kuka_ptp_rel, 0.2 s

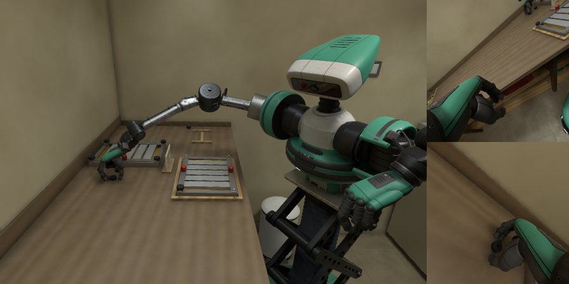R joints -63 133 44 58 91 -40 48, 680 -477 15, 0 0 -100, 87 -49 0, 40, tips 15 20 125, 24 74 125, 6 74 125, -10 40 66, -22 39 59. L joints 96 115 -59 140 113 -70 0, 327 310 194, -1 0 -100, -88 48 1, 16, tips 15 -31 125, 23 -61 126, 7 -62 126, -10 -40 66, -21 -39 59. Torso joints 211. Base. Camera 844 552 573, -49 -79 -38, -86 52 3

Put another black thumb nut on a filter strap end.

R: PTP_REL {A1 0.97, A2 -0.47, A3 -0.24, A4 1.03, A5 -0.47, A6 -0.43, A7 0.40}
R: GRIP(30.1)
R: SET_thumb({thumb_x -0.5, thumb_y 2.8, thumb_z -0.1})
R: SET_index({index_x 0.0, index_y -2.0, index_z 0.0})
R: SET_middle({middle_x 0.0, middle_y -2.6, middle_z 0.0})
L: PTP_REL {A1 0.09, A2 0.19, A3 -0.04, A4 0.06, A5 0.11, A6 0.01, A7 -0.13}
L: GRIP(15.7)
